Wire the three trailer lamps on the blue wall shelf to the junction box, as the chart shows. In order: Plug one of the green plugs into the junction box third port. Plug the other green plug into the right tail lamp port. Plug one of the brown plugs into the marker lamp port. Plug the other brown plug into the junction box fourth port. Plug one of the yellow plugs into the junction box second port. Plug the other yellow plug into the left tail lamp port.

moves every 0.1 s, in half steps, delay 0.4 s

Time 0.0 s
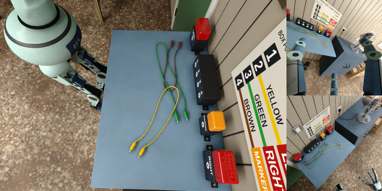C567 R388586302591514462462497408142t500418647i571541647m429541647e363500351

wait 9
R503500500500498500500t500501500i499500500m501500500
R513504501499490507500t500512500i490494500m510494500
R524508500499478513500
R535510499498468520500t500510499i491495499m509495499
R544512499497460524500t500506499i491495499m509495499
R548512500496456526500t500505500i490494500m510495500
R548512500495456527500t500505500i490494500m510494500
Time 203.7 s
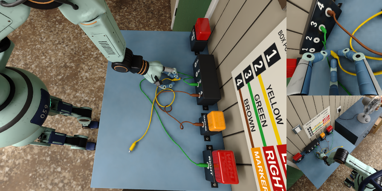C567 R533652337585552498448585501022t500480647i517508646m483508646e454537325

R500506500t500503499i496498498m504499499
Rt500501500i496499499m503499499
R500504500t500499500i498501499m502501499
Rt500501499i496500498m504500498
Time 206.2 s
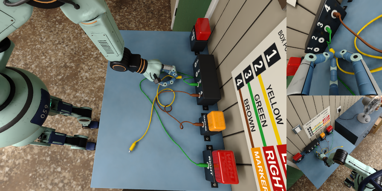C567 R534650338589546497454589500005t500490643i510503643m490503643e454538327

R524486503495500503500
R526490501
R524498500497500503500
R521504500
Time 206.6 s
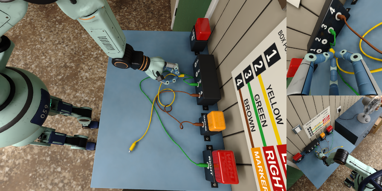C567 R536646339588547496453588498005t500490643i510503643m490503643e453535327

R516504500499500501500
R508502499499500501500
hold
hold
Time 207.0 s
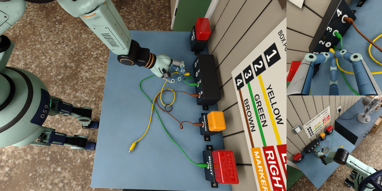C567 R542645339587549495451587496005t500490643i510503643m490503643e453535326

hold
R504498501499502501500
R509496502500504503500
R511494502502504504500t500501500i494499498m506499498
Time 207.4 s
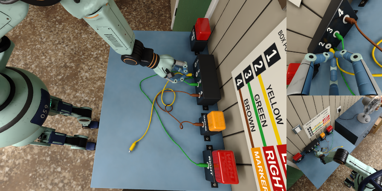C567 R544645339586550495450586495005t500490643i510503643m490503643e453536326

R510496501
R506496500500502503500t500501500
Rt500502500i494499497m507499497
hold
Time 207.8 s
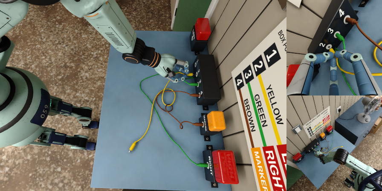C567 R545645339586551493448586496005t500490643i510503643m490503643e453536326

Ri493498497m507498497
R501502501
R504502501t500501500
R506502502m508498497
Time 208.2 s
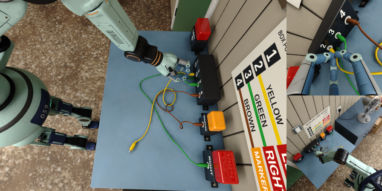C567 R546644339585553492447585497003t500491643i510503644m490503644e453535326

R507502501t500502500
R507502501i492498497
R506502500m508498496
R506502500t500502499i491497496m509497496
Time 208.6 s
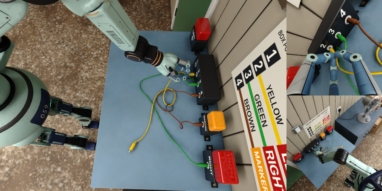C567 R546644339585553492447585497003t500492643i510503644m490503644e453536326

R508500499
R510500498t500502499
R511500496
R513498498499500499500t500502499
